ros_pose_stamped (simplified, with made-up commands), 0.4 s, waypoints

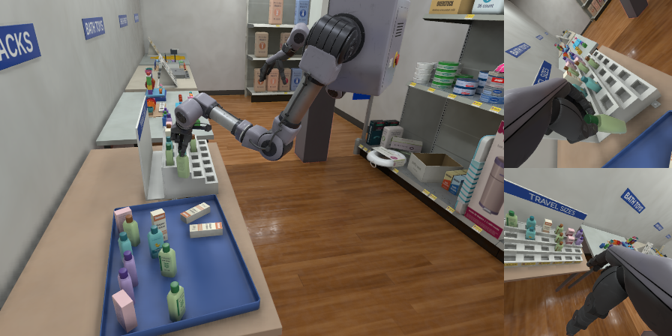R 432 -248 468, 0 0 -100, 100 0 0, 96, tips 15 -12 123, 26 105 124, 5 106 125, -16 106 122, -40 102 103. L 583 217 243, 18 13 -97, -68 73 -3, 14, tips 15 -32 125, 22 -61 125, 5 -61 126, -12 -43 56, -28 -40 51. Base. Camera -216 1072 742, 44 -78 -44, -86 -50 3
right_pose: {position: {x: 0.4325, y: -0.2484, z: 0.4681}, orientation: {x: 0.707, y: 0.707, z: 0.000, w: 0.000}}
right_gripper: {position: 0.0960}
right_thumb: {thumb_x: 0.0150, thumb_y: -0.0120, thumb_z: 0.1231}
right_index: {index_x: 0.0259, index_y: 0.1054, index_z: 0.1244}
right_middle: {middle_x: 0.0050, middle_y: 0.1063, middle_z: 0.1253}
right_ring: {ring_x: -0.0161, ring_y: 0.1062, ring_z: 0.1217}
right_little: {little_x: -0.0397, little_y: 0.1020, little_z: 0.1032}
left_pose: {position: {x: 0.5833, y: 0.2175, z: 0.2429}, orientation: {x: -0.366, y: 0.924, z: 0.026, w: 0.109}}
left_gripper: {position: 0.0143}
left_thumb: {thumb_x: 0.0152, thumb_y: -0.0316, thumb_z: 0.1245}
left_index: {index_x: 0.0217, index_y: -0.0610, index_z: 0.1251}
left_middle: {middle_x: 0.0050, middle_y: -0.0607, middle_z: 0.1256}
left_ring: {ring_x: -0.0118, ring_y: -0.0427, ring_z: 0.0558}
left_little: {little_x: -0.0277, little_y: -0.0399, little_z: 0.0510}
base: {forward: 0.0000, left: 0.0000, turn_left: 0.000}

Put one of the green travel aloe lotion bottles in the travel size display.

right_pose: {position: {x: 0.4326, y: -0.2482, z: 0.4681}, orientation: {x: 0.707, y: 0.707, z: 0.000, w: 0.000}}
left_pose: {position: {x: 0.5929, y: 0.1659, z: 0.2651}, orientation: {x: -0.142, y: 0.984, z: -0.005, w: 0.104}}
left_gripper: {position: 0.0000}
left_thumb: {thumb_x: 0.0161, thumb_y: -0.0435, thumb_z: 0.1213}
left_index: {index_x: 0.0217, index_y: -0.0553, index_z: 0.1233}
left_middle: {middle_x: 0.0050, middle_y: -0.0550, middle_z: 0.1227}
left_ring: {ring_x: -0.0116, ring_y: -0.0426, ring_z: 0.0558}
left_little: {little_x: -0.0273, little_y: -0.0391, little_z: 0.0516}
